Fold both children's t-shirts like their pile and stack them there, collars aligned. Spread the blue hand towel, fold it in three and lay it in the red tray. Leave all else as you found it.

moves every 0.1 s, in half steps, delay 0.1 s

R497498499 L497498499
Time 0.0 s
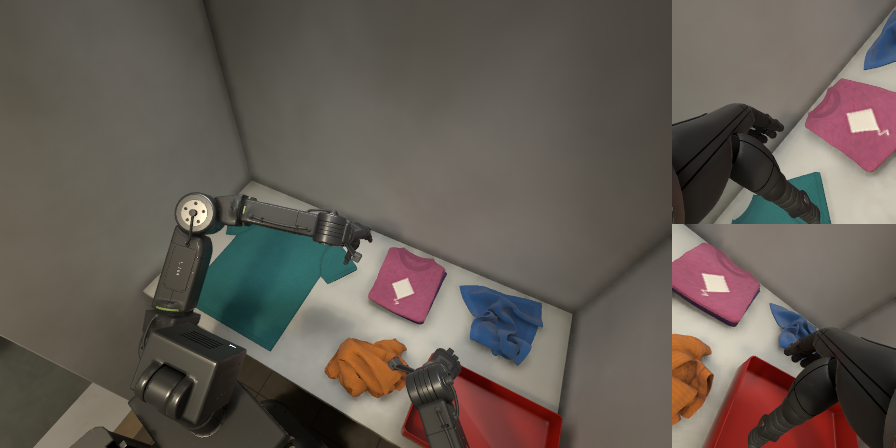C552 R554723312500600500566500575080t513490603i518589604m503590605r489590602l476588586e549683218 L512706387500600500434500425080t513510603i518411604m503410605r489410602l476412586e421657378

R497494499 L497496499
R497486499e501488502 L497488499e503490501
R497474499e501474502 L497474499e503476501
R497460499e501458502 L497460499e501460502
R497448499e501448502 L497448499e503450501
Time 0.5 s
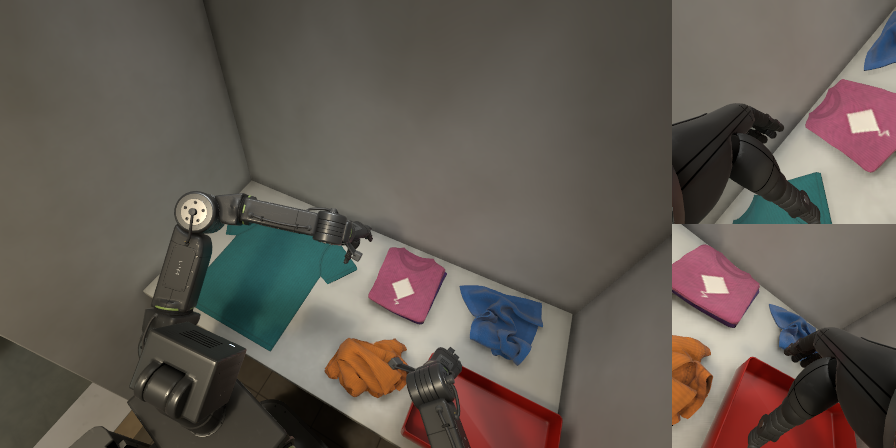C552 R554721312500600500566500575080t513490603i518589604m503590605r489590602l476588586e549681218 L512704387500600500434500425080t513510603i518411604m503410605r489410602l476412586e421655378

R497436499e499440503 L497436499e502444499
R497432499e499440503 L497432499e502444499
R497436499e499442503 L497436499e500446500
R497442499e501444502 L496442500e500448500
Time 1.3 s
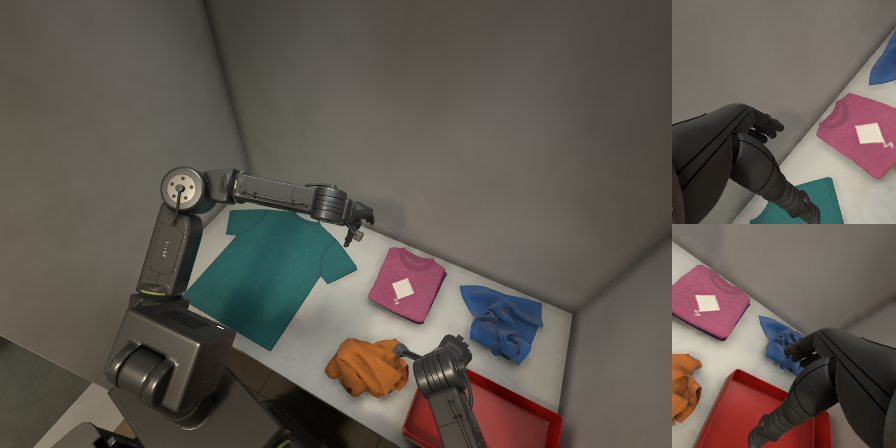C552 R554703312500600500566500575080t513490603i518589604m503590605r489590602l476588586e549662218 L512685387500600500434500425080t513510603i518411604m503410605r489410602l476412586e420637378

R497446499e501444502 L497446499e503448501
R497446499e501446502 L497448499e503448501
R497446499e501446502 L497446499e503448501
R497446499e501446502 L497446499e503448501
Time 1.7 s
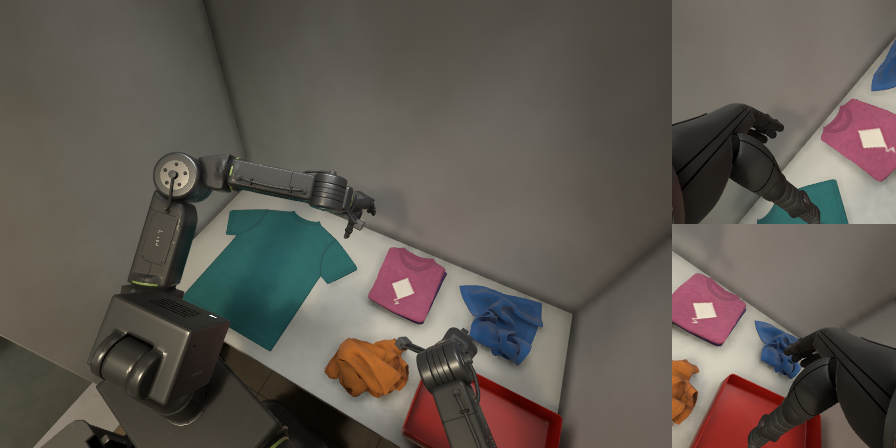C552 R554692312500600500566500575080t513490603i518589604m503590605r489590602l476588586e549653218 L512675387500600500434500425080t513510603i518411604m503410605r489410602l476412586e421628378

R497444499e501444502 L497444499e503448501
R497444499e501444502 L497446499e501448502
R497448499e501444502 L496448500e501448502
R497456499e501448502 L496456500e501450502
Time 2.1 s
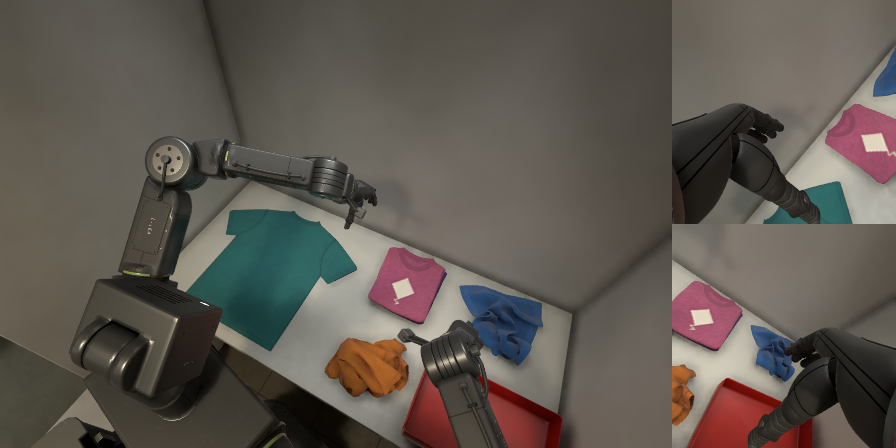C552 R554683312500600500566500575080t513490603i518589604m503590605r489590602l476588586e549644218 L512665387500600500434500425080t513510603i518411604m503410605r489410602l476412586e421618378

R497468499e501460502 L496468500e501462502
R496480500 L496482498e503478501
hold
R497496499
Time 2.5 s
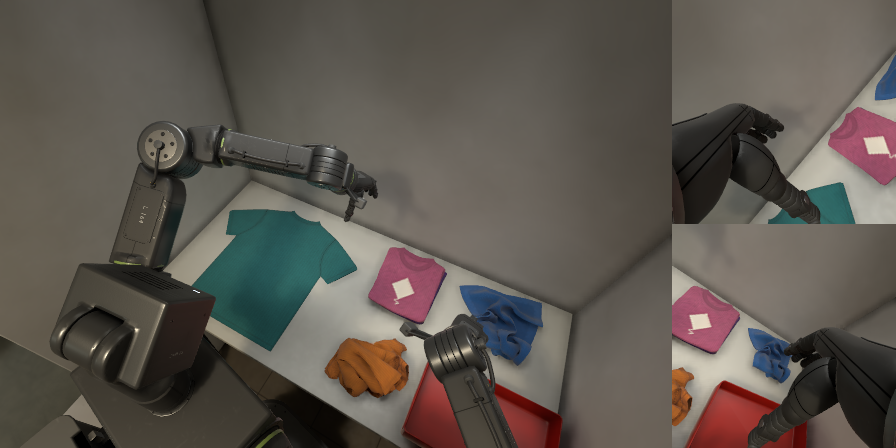C552 R554677312500600500566500575080t513490603i518589604m503590605r489590602l476588586e549637218 L512660387500600500434500425080t513510603i518411604m503410605r489410602l476412586e421611378

hold
hold
hold
hold
B502508500
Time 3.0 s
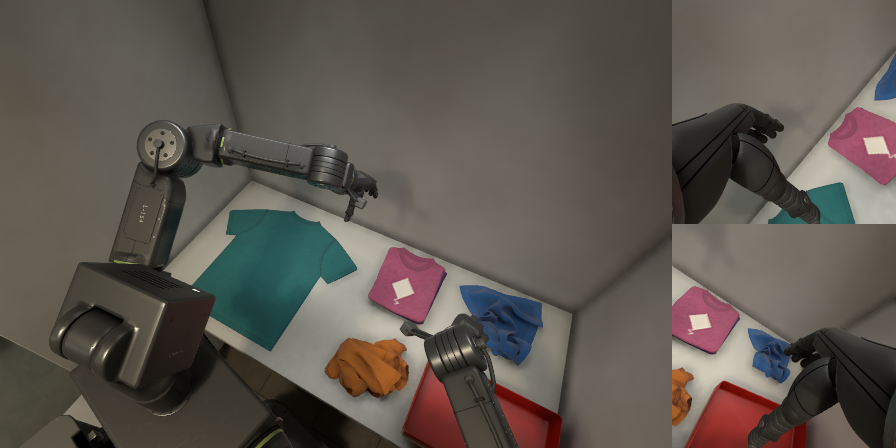C552 R554677312500600500566500575080t513490603i518589604m503590605r489590602l476588586e549637218 L512659387500600500434500425080t513510603i518411604m503410605r489410602l476412586e421611378

B505523500
B509538500
B511545500
B511545501
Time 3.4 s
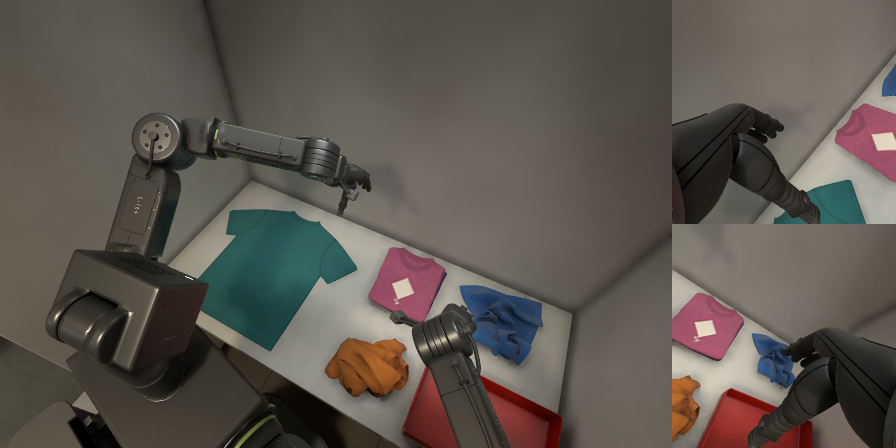C552 R548677320499600500566500575080t513490603i518589604m503590605r489590602l476588586e544636226 L506659395499600500434500425080t513510603i518411604m503410605r489410602l476412586e415611385

B509537501
B505522500
hold
hold
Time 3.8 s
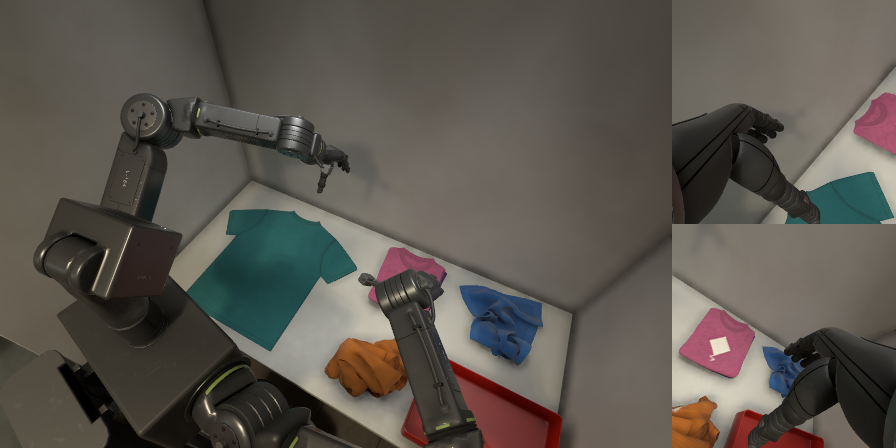C552 R538676334500600499566500576080t513490603i518589604m503590605r489590602l476588586e535637238 L496660409500600499434499424080t513510603i518411604m503410605r489410602l476412586e406611398

hold
hold
hold
hold
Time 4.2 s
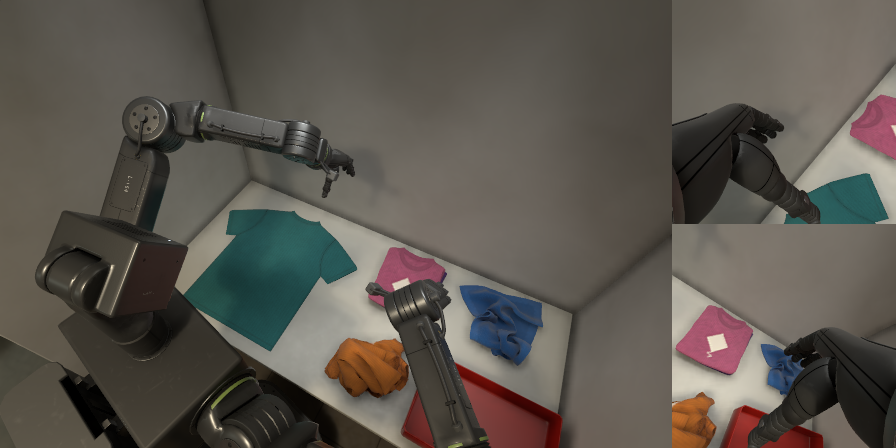C552 R541677331500600500566500575080t513490603i518589604m503590605r489590602l476588586e535637238 L499659405499600500434500425080t513510603i518411604m503410605r489410602l476412586e407611398

hold
hold
hold
hold
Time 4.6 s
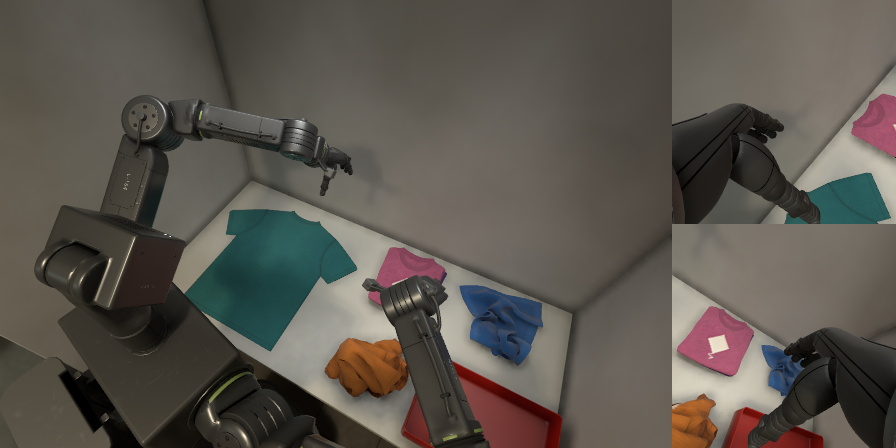C552 R540677332500600500566500575080t513490603i518589604m503590605r489590602l476588586e535637238 L498659407500600500434500425080t513510603i518411604m503410605r489410602l476412586e406611398

hold
hold
R484512508500492500500t500501500r500499500 L497512502500504500500t500499500i500501500r500501500
R472526513500484500500t500502501i500498501m500497500r500498500l500498501 L497528499500510500500t500498501i500502501m500502500r500502500l500501501
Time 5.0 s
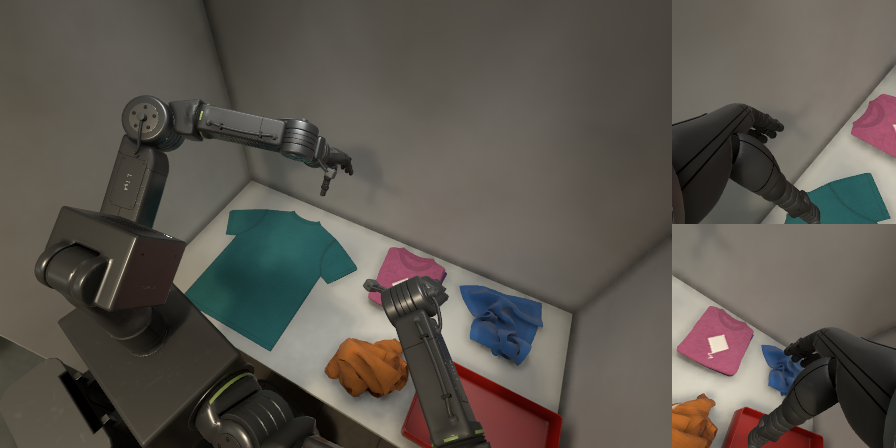C552 R540677332500600500565500576080t513490603i518589604m503590605r489590602l476588586e535637238 L498659407500600500434500425080t513510603i518411604m503410605r489410602l476412586e406611398

R454548521500474500500t500505501i500497501m500498500r500498500 L500552500500518500500t500493502i500504501m500504500
R438562529500466500500t500503501i500498501m500498500r500498500e515512528 L500568504500524500500t500498501i500502501m500503500r500503500l500502501
R430570535500460500500i500498501m500498500r500498500l500499501 L500578504499528498500r500502500
R425572535500458500500t500502500i500498500m500497500r500498500l500501500 L499582506499528498500t499500500i500501500m500502500r500502500
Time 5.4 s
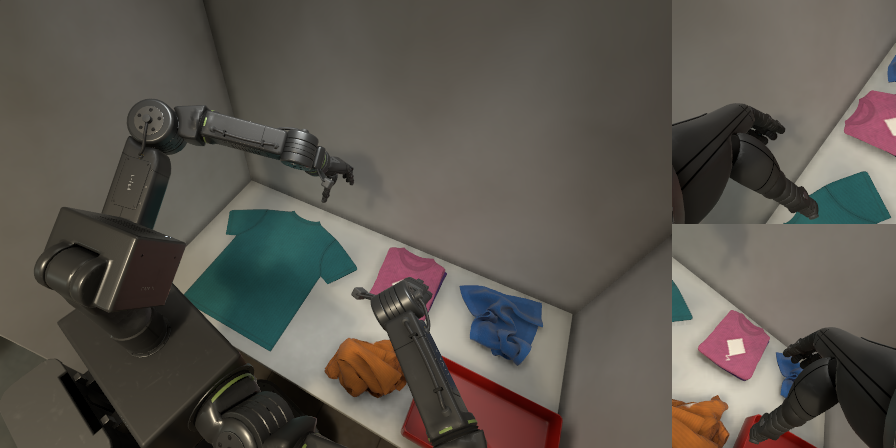C552 R533685336500600500553500585080t513494604i518587605m503587605r490587602l476586587e536637241 L498668407499600500427500432080t513506605i518414605m503414605r490413602l476414587e406615401

R425574535502458499500t500504501i500499500m500499500r500497500l500498501 L499582506499528498500t500495501i500503501m500501500l500501501e499544524
R423574532502458499500t500512501i500496501m500498500r500496500l500497502 L499580503500530500500t500498500i500501500m500502500r500502500l500499500e501542521
R425572531501456502500t500501500i500498500m500499500e519518557 L501580502500530500500t500498500i500501500r500502500l500502501e503544520
R426570529501456502500t500507501i500495501m500497500r500497500l500498501e519524561 L501580502500530500500t500491501i500505501m500503500r500503500l500503502e506550520
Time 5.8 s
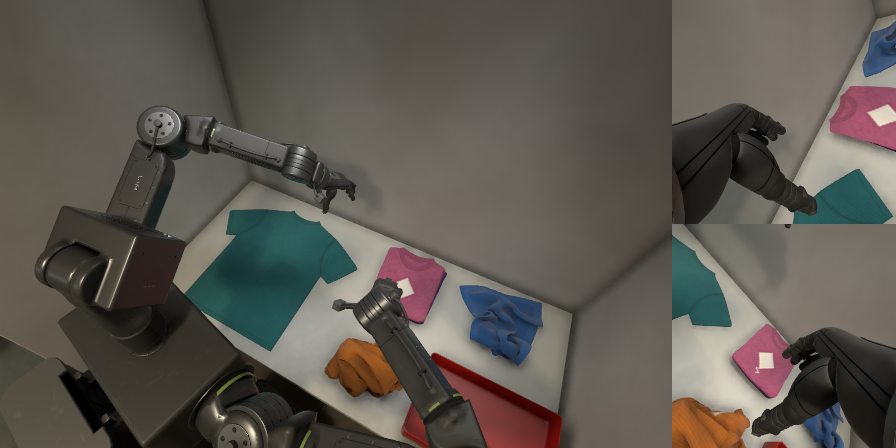C552 R520698342501600500530500595070t513501606i518583606m503585605r490583602l477583589e539639249 L499683408500600500416500446075t513503605i518417606m503415605r490415602l476414587e405622405

R426570529501456502500t500497499i500500499 L502580503499530498500t500499500i500499499m500503500e504552521
R426570529501458502500t500500499i500497499m500495500r500497500l500497501 L500580504499530498500t500500499i500497498m500504500r500503500l500502501e504550518
R425568528500458500500m500495500r500497500 L499580503501530497500i500495498
R425568528500458500500t500506500i500497500m500497500r500496500l500497501 L499580503502530499500t500499499i500496498m500503500r500503500l500502501
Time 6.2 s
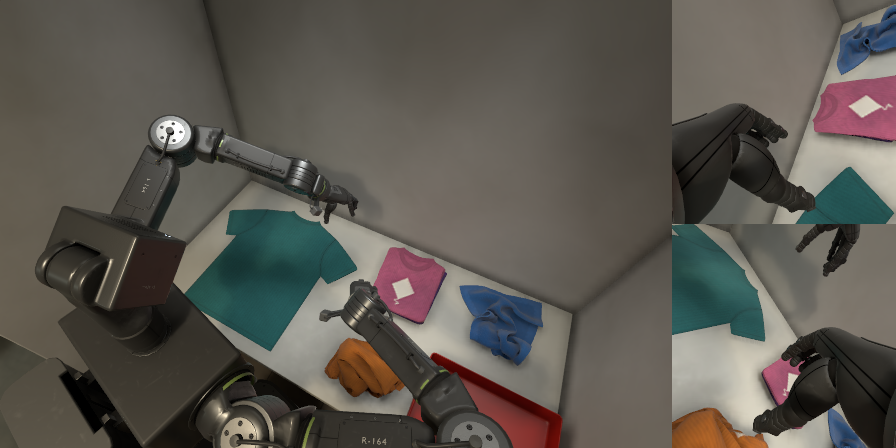C552 R508710347500600499505501600067t513501605i518579605m503581605r490580602l477580590e542642259 L500697408500600500407499462068t513501605i517421607m503419605r490418602l476418589e406630408

R425566528502458499500t500519500i500490501m500494500 L499580503500530500500i500496498
R426566525503458501500t500503500i500496500m500496500r500496500l500497501 L501580502500532500500t500497500i500499498m500503500r500503500l500502501
R426564521501458502500t500502500i500496500 L501578502499532498500t500491501i500496499
R423562517501458502500t500494499m500497500r500496500l500497501 L501578502499532498500t500497500i500494498m500502500r500502500l500502501e513552506
